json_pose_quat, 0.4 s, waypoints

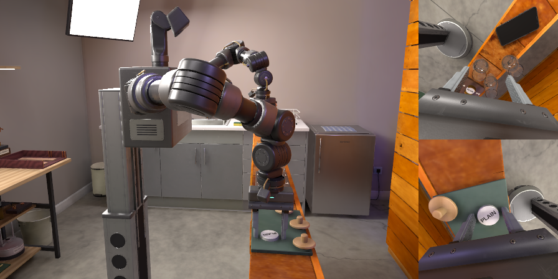R 444 -428 1023, 0 0 -100, -100 1 0, 59. L 439 310 1198, 0 0 -100, 91 41 0, 82. Base. Camera 399 -1245 1431, -13 97 -19, 99 13 -1
{"right": {"position": [0.444, -0.428, 1.023], "rotation": [0.001, 0.704, -0.711, 0.000], "gripper": 0.059}, "left": {"position": [0.439, 0.310, 1.198], "rotation": [0.000, -0.543, -0.840, 0.002], "gripper": 0.082}, "base": [0.000, 0.000, 0.000]}

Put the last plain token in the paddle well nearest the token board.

{"right": {"rotation": [0.000, 0.703, -0.711, 0.001], "gripper": 0.020}}
